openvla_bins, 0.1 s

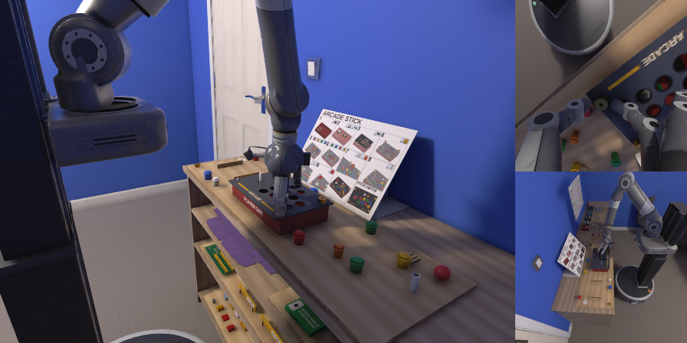R 65 90 818, -1 93 36, 21 -35 91, 33, tips 0 -29 175, 30 122 159, 0 27 178, -30 124 157. Base. Camera 477, 1 -93 -36

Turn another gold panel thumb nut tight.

128 128 128 128 88 112 56 128 128 128 128 128 128 128 128 128 128 128 128 128 128 128
